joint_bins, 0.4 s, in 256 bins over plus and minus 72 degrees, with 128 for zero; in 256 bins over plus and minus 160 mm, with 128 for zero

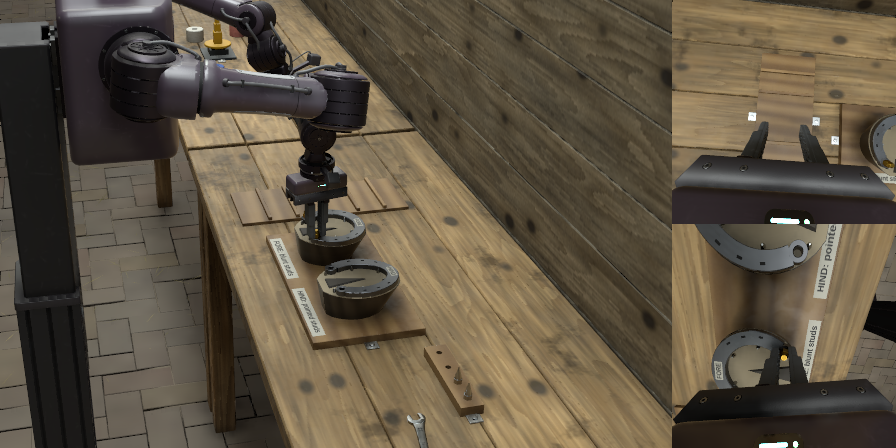R joints 82 6 -106 90 -73 -8 72, 404 32 95, 0 -1 -100, -98 -19 0, 12. L joints 79 85 -95 121 -53 -22 -62, 459 348 169, 43 -1 -90, 0 -100 1, 44. Torso joints 860. Camera -25 -1727 1029, 23 86 -45, 97 -25 2

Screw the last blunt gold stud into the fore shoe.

128 128 128 128 128 128 128 72 128 128 128 128 128 128 128 101 128
